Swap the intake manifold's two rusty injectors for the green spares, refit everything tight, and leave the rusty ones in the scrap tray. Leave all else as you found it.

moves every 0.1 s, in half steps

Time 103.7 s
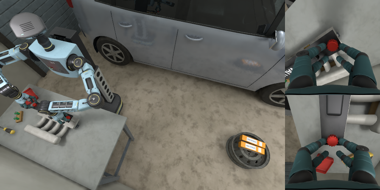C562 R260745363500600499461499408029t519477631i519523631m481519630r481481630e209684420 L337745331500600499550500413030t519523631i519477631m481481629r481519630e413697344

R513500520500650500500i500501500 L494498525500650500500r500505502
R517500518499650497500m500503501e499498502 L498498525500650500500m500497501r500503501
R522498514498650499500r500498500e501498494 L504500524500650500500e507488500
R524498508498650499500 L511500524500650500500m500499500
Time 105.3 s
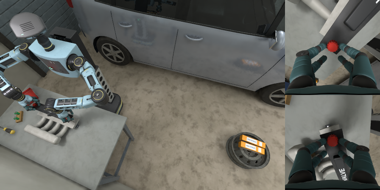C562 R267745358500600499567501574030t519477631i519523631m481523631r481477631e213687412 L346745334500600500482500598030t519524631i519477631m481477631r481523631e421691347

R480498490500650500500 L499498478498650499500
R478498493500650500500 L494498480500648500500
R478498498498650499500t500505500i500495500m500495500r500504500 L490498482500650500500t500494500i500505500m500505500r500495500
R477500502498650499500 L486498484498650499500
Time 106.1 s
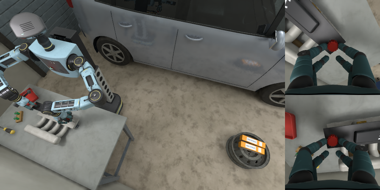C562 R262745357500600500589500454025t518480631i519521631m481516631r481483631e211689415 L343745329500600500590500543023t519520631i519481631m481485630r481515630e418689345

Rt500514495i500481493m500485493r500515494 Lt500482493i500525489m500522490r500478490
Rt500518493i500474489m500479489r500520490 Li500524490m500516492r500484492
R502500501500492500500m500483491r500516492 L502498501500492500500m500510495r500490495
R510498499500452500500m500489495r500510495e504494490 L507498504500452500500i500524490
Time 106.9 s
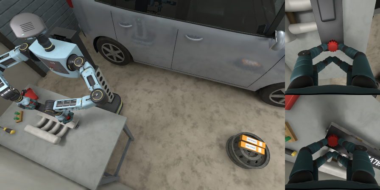C562 R265745357500600499597500525020t518483630i519519631m481505626r481493627e212687413 L346745332500600499538501592021t519519631i519482631m481494626r481506626e421690346

R523498512501350503500 L506498525502350501500e507500504
R520498517499350502500 L500498526502350501500
R515498521499352502500 L494498525501350503500
R511498524500352500500 L491498522500350500500
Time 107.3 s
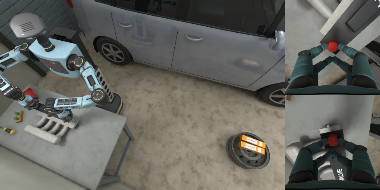C562 R268745359500600499543501590020t518483630i519519631m481505626r481493627e213686413 L345745335500600500454500589021t519519631i519482631m481494626r481506626e421691347

R506498525502352501500 L486498519500350500500
R500498526502352501500 L482498517500350500500
R496498526499350502500 L478498512500350500500
R490498524499350502500 L477498507499350502500e480506490
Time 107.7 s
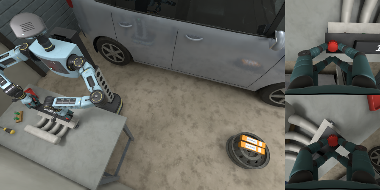C562 R268745363500600499459501591020t518483630i519519631m481505626r481493627e212686414 L342745338500600500403500523021t519519631i519482631m481494626r481506626e419693346

R486498522499350502500 L476498504499350502500
R482498517500352500500 L478498498499350502500
R477498514500352500500e491486522 L478498493502352501500
R476498508500352500500 L481498488502352501500
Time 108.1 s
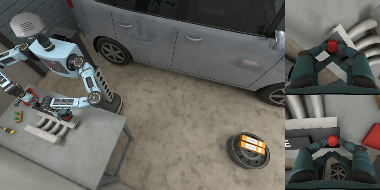C562 R265745366500600500404500528020t518483630i519519631m481505626r481493627e210685418 L339745337500600500420500441021t519518631i519481631m481494626r481506626e415694344

R476498504499352502500 L483498485499350502500
R475498498499352502500 L488498481499350502500
R476498492499350502500 L492498479500350500500
R480498487499350502500 L498498477500352500500e494504499
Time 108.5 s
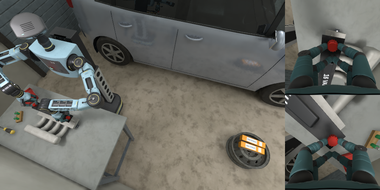C562 R261745366500600499416500445020t518483630i519519631m481505626r481493627e209684421 L337745334500600500494500400021t519518631i519481631m481494626r481506626e413696343

R482498484500350500500 L502498478500352500500e500502500
R487498480500352500500 L508498479499352502500e505502503
R492498479499352502500 L512498481499350502500e507504504
R498498477499352502500 L517498485500350500500
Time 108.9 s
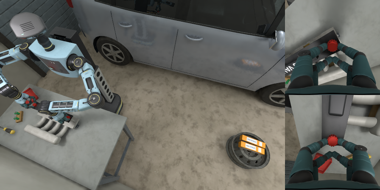C562 R259745362500600499487499401020t518483630i519519631m481505626r481493627e209684420 L338745330499600500572500430021t519518631i519481631m481494626r481506626e413697344

R502498478499358502500t500513495i500481492m500493496r500508496 L519498488500358500500t500487496i500519493m500507497r500493497
R502498485500398500500t500504499i500493498m500497499r500503499 L513498494500398500500t500496499i500507498m500502499r500498499
R503498492500442500500t500499500i500501500m500501500r500499500 L508498498500444500500t500501500i500499500m500499500r500501500
R502498497500476500500t500497500i500503500m500503500r500497500 L503498499500476500500t500503500i500497500m500497500r500503500
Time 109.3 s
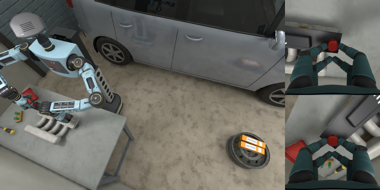C562 R260745360500600500542500409023t519481631i519520631m481506627r481492627e210684418 L340745329500600500598500478024t519520631i519480631m481493627r481507627e415698345

R502498501500500500500t500496500i500504500m500504500r500496500 L501498503500500500500t500503500i500496500m500496500r500504500
R499498509500546500500e497492505 L494498506500546500500
R498498518500596500500i500501500 L486498510500596500500i500499500m500496501r500504501
R500498523500632500500m500508502r500493502 L483498515498632499500m500492503r500508503
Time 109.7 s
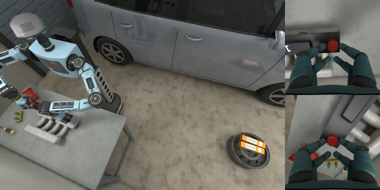C562 R259745361500600500512500401029t519478631i519523631m481509627r481489627e210683419 L339745329499600500587500450029t519523631i519477631m481489627r481511627e414698345

R503500525500648500500m500511503r500491503 L484500518498648499500m500490503r500510503
R507500526500652500500m500511503r500491503 L486500522498652499500i500499500m500491503r500509503
R511500524500654500500m500508502r500493502 L492500524500652500500m500493502r500506502
R516500520498654499500 L498498525500652500500r500504501e499486497
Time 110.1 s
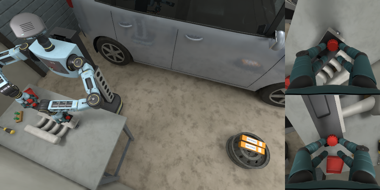C562 R260745365500600500431500427029t519477631i519523631m481521630r481479630e209684421 L337745333500600500517500401030t519523631i519477631m481479630r481521630e412697343

R521498516498654499500m500503501r500497501 L503498525500654500500
R524498510498652499500e506500487 L508498524498654499500
R526500504501652498500e507502481 L512500522498654499500
R524500499501654498500e509502478 L516500520498652499500
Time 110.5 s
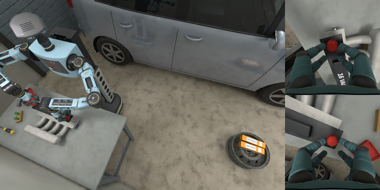C562 R264745366500600499400500507029t519477631i519523631m481523631r481477631e209684420 L338745336500600499434499425030t519523631i519477631m481478631r481522631e414695344

R525500494501654498500e507504478 L521500516500652500500
R522498491500654500500 L524498510500654500500
R520498487500654500500 L525500506501654498500
R513498482500654500500 L523498500498654499500
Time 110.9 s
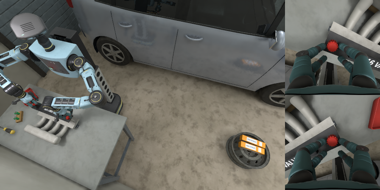C562 R268745364500600500443500582029t519477631i519523631m481523631r481477631e211685416 L341745338500600500400500504030t519523631i519476631m481478631r481522631e417693345

R510500480498654499500 L524500496498654499500
R504500479498654499500 L522498491498652499500e518486509
R499498478500652500500 L518498486500654500500e515484507
R492498479500652500500 L513498482500654500500e511488505
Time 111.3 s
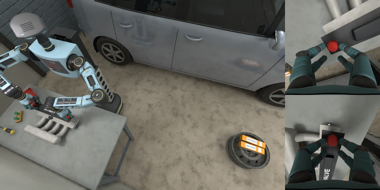C562 R268745360500600500528500596029t519477631i519523631m481523631r481477631e212687413 L345745336499600500441500580030t519523631i519476631m481478631r481522631e421691347

R488498481500652500500 L510500480500654500500e502490501
R483500485498654499500 L506500480498652499500
R481500488498654499500t500504500i500495500m500496500r500505500 L499498478498652499500t500495500i500505500m500504500r500496500
R478500493498654499500e499504506 L494498480498654499500
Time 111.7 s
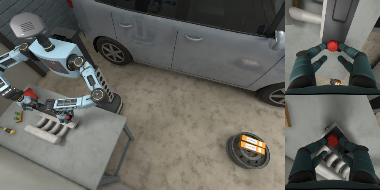C562 R266745357500600499592500538025t519479631i519521631m481521631r481479631e213687413 L346745332499600500525500597026t519521631i519478631m481479631r481521631e421690347

R478498498500646500500t500504500i500495500m500496500r500505500e494498510 L490498482498646499500t500495500i500505500m500504500
R484498499500604500500t500499500i500499500m500496500r500504500 L491500487498604499500t500500499i500501500m500504501r500496501
R492498502500556500500t500503499i500494498m500496499r500504499 L497500493500556500500t500496499i500504499m500503500r500498500
Rt500509497i500484494m500488495r500513495 Lt500490496i500514495m500511496r500489496
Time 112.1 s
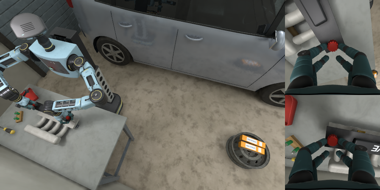C562 R263745357500600499599500483023t518480631i519520631m481516630r481484631e212687414 L344745330500600500573500569024t519520631i519480631m481483631r481517631e420690346

Rt500515494i500476489m500480491r500520490 L500498500500506500500t500484494i500522491m500519491r500481491
Rt500515494i500475489m500481491r500519491 Lt499482493i500525489m500520490r500480490
Rt500516494i500474489m500487494 L502498501i500525489m500514493r500487493
L502498501m500510495r500490495
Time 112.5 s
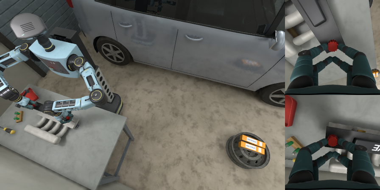C562 R263745357500600499598500482020t518482630i519519631m481506626r481495626e212687414 L344745330500600500574500568021t518518631i519482631m481495626r481506626e420690346

Rm500490495r500510495 Lr500491496
R502498501
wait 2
R509496501500452500500 L506498506500450500500
R518496502500402500500 L510498514500400500500e507496504
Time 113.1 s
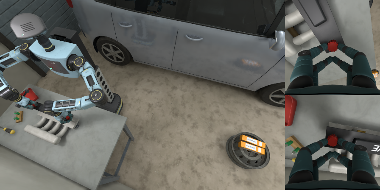C562 R263745357500600499599500488020t519482630i519519631m481506626r481495626e212687414 L345745330500600500570500572020t518518631i519482631m481495626r481506626e420690346

R523496505500364500500 L512498519500364500500
R524498510500352500500 L508498524499350502500
R522498514499348502500 L503498525499346502500
R519498519501348503500 L498498525501344503500
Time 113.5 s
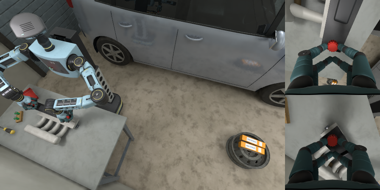C562 R267745358500600499577500564020t519482630i519518631m481506626r481495626e213687413 L346745334500600499496501600020t518518631i519482631m481495626r481506626e421690347

R514496523501348503500 L492498524502346501500
R508496524501348503500e497490505 L489498521502348501500
R503498525500346500500e496490510 L484498518502348501500
R498496525500346500500e493492515 L480498516500346500500
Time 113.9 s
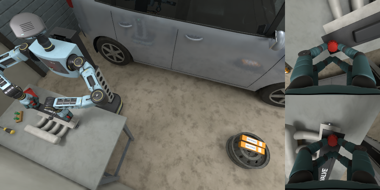C562 R268745362500600499499501600020t519482630i519518631m481506626r481495626e212686413 L344745337500600500420500560020t518518631i519482631m481495626r481506626e420692346

R492498524500346500500e490490520 L479498511500346500500
R489498521499348502500 L478498505500346500500
R484498518499348502500 L477498500499348502500e476506490
R482496514499348502500 L477498495499348502500t501483494i499524489r500490495e476504490
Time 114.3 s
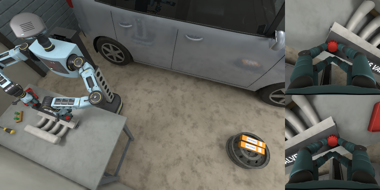C562 R267745365500600499422500563020t519482630i519518631m481506626r481495626e210685417 L340745338500600500403500475020t518518631i519482631m481495626r481506626e416694345

R478496509500346500500 L480498490499346502500i499524489
R478498505500346500500 L482498487499346502500i498525489
R477498500500346500500 L487498483502346501500i498525489
R477498495499348502500 L491498480501348503500i498525489
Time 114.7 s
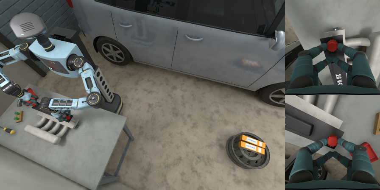C562 R263745366500600499402500479020t518482630i519519631m481506626r481495626e209684420 L337745335500600500458500409020t519518631i519481631m481495626r481506626e413695343

R480498490499348502500 L497498479500348500500i498525489
R483498485499348502500e499490497 L502498478500348500500i498525488
R487500483499346502500 L508500479500348500500i498525488e503504502
R492500479499346502500 L512500481499346502500i498525488
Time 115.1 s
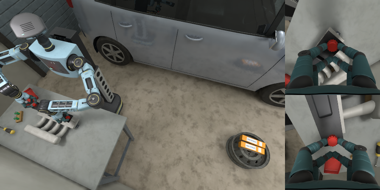C562 R260745364500600499454499411020t518482630i519518631m481506626r481495626e209683421 L337745331500600500544500410020t519518631i519481631m481495626r481506626e413697343

R498498477499346502500 L517498485499346502500i498525488
R502496478501356503500 L519498488500356500500i498525488
R502488485499396502500 L514488492500396500500i498525488
R503478492500444500500 L508478498i498525488
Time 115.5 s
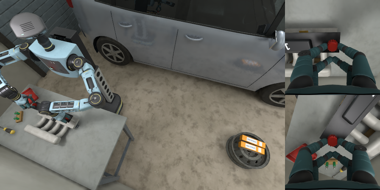C562 R260744360500600499534500406020t518482630i519518631m481506626r481495626e210683418 L340744329500600500595500470020t519518631i519481631m481495626r481506626e415697345

R501470498 L504470500i498525488
R501468503 L501468503t500486495i498522491m500506497r500494497
R501478503 L501478503t500491498i498514495m500500501r500500501
L501488503t500493498i498512496m500497501r500503501
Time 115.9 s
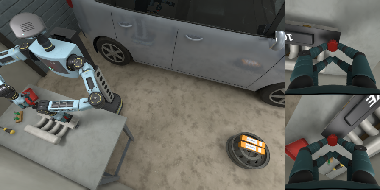C562 R260739359500600499542499409020t518482630i519518631m481506626r481495626e210681418 L340740329500600499598500479021t519518631i519481631m481494627r481506627e415696344

Li498512496m500498501r500502501
R501498503 Li498512496
R501498503 Lt500491497i498512496
Li498512496
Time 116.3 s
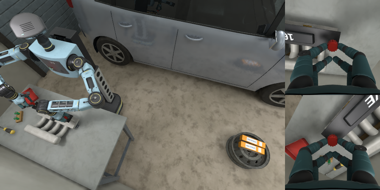C562 R260739360500600499542499409020t518482630i519518631m481506626r481495626e210681418 L340739329500600499598500478021t519519631i519481631m481492628r481508628e415696344

R498500499500510500500 L502500497500502500500i498512496
R492506495500526500500 L503502488500508500500i498513496
R481512486500554500500 L505510470500518500500i498513496
R470520476500586500500 L505518451500528500500t500492498i498513496
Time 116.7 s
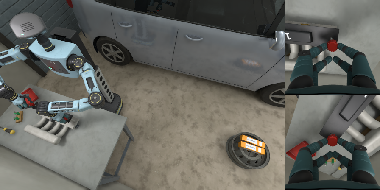C562 R258740358500600500524500403020t518482630i519518631m481506626r481495626e210681418 L341740326500600500596500472022t519518631i519481631m481492628r481508628e414696344

R463526469500612500500 L506528430500540500500i498513496
R456530465500626500500 L507538417500548500500i498514495m500501500r500499500
R454530464500632500500e505506489 L508550413499554502500t500489496i498517493m500504498r500497498
R454530464499634502500 L508560413497558501500t500488495i498519492m500506497r500495497
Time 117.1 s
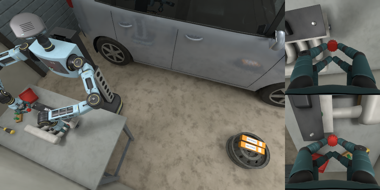C562 R251745352500600500453501412020t519482630i519518631m481506626r481495626e210684417 L342747312500600501585501447021t519518631i519481631m481493627r481507627e412697343

R454530464499636502500 L508570420497556501500t500487495i498520492m500507497r500493497
R455534467497636501500 L508580432497554501500t500485494i498523490m500508496r500492496
R458544469497636501500 L506590445497550501500t500484494i498526488m500510495r500490495
R465560473497634501500 L504598460497544501500i498526488
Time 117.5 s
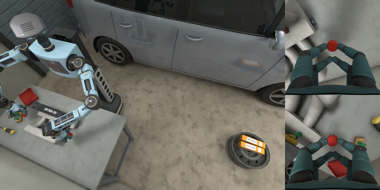C562 R243752345500600500404500471020t518482630i519518631m481506626r481495626e211686415 L343761300500600501565501424020t519518631i519481631m481495627r481506626e408700342

R472580480500634500500 L504596472497536501500i498526488
R483604489500634500500 L503590483498528499500i498525488
R490616496499622502500 L501572491497522501500i498525488
R497612501499602502500 L501556498i498525488
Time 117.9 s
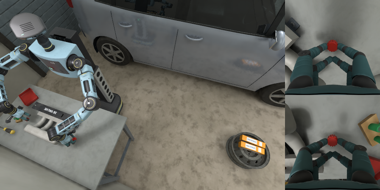C562 R240769343500600501410500544020t518482630i519518631m481506626r481495626e213692412 L343775297500600500552501414020t519518631i519481631m481495627r481506626e404705343

R501588503497570501500 L500536500i498525489
R502558504497540501500 L501522503t500486495i498522491m500506497r500493497
R503532502t500507498i500486495m500495498r500505498 L501510503500502500500t500493498i499511497m500503499r500497499
Rt500499500i500500501m500499500r500499500 Lt500499500i500500499m500501500r500499500
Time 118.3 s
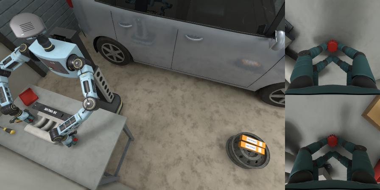C562 R240779343500600500423500564021t518482630i519519631m481506627r481494627e215698411 L343779297500600500550500413021t519518631i519481631m481494627r481507627e403707343

Rt500498500i500502500m500502500r500498500 Lt500502500i500498500m500498500r500502500
R501500503500500500500t500496500i500504500m500504500r500496500 Lt500504500i500496500m500496500r500504500
Rt500490500i500510499m500515502r500486502 Lt500511500i500491500m500485502r500514502
Rt500488500i500511499m500518503r500482503 Lt500512500i500489500m500481503r500518503
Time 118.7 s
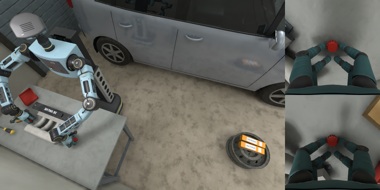C562 R240779343500600500423500564035t518474631i519525631m481515628r481486628e216698411 L343780297500600500550500413035t519526631i519474631m481486628r481515628e402707343

Rt500494500i500507499m500517503r500483503 Lt500507500i500494500m500483503r500516503
Ri500503500m500511502r500488502 Lm500489502r500511502
Rm500507501 Lm500494501r500507501
Rm500504501r500496501 Lm500496501r500504501
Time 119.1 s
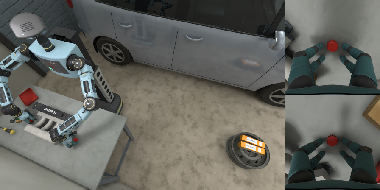C562 R240779343500600500423500564044t518470631i519530631m481529630r481471630e215698411 L343779297500600500550500413044t519530631i519470631m481472631r481529631e402707343

hold
hold
R502480501t500502500i500496500m500497500r500503500e499484494 L501480503500504500500t500499500i500501500m500501500r500499500
R502456501t500506499i500489498m500490498r500510498e493478503 L500458504500508500500m500501500r500499500
R503418502t500502500i500495499m500496499r500504499e489464507 L498420511500518500500t500499500
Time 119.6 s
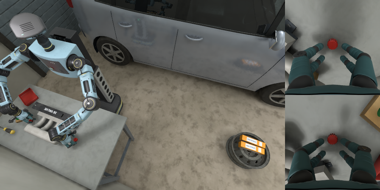C562 R240775343500600500424500564035t518474630i519525630m481525630r481475630e215696411 L343776297500600500547500412043t519530631i519470631m481471631r481529631e403706343

R507388504500504500500t500499501i500502501m500502501r500498501 L493392522500526500500t500499500
R519366507500514500500i500505501m500505501 L485374538500536500500
R535364512500530500500r500496501 L478372557500544500500
R565378520500554500500 L469382580500552500500
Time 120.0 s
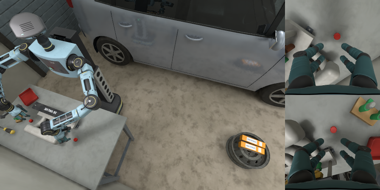C562 R244754344500600499431501572040t518471631i519528631m481528631r481472631e212689414 L340755303499600499528500404042t519529631i519471631m481471631r481529631e407699342

R594400526501578498500 L459398599501558498500
R619426532503598499500i500501500 L451420616501562498500
R633446536503610499500 L446438627501562498500e477480488
R639462538501616498500e529486447 L444454630503560499500
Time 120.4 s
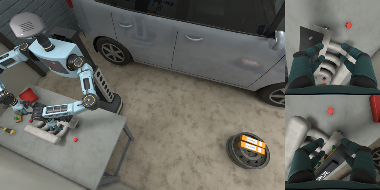C562 R263742349499600499479500598041t518471631i519529631m481529631r481471631e214685410 L332742322500600499493499400042t519529631i519471631m481471631r481529631e407695341

R635470537501612498500e533486443 L446464627503556499500
R612476532501592498500e536494447 L456474607503546499500
R583482526501568498500e527496460 L466482580502534501500
R549490516501540498500e517502477 L479490548502520501500
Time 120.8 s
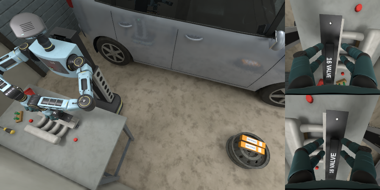C562 R280738355499600499529501596041t518471631i519529631m481529631r481471631e219683402 L324738338500600499468499405042t519529631i519471631m481471631r481529631e401693339

Re510502488
L497498508500504500500
hold
R502498501
R502498501500500500500
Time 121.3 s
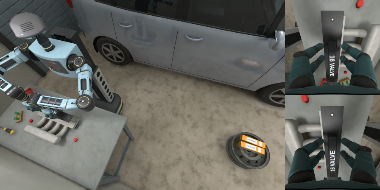C562 R282738355500600500534500594041t518471631i519529631m481529631r481471631e220684400 L323738340500600500466499406042t519529631i519471631m481471631r481529631e399693338

R502508501 L501508503
R502524501 L501524503
R501540503 L501540503501500498500
R501546503 L501546503
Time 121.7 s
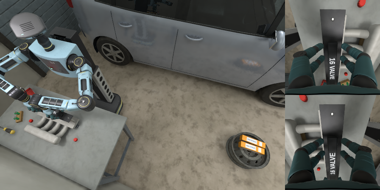C562 R282742355500600500534500594041t518471631i519529631m481529631r481471631e221685400 L323742340500600500466500406042t519529631i519471631m481471631r481529631e399695339

R501538503t500512500i500488500m500488500r500512500 L501538503t500488500i500512500m500512500r500488500
hold
Rt500511500i500488500m500488500r500512500 Lt500489500i500512500m500512500r500488500
Rt500504498i500493498m500493498r500507498 Lt500495498i500507498m500509497r500493498
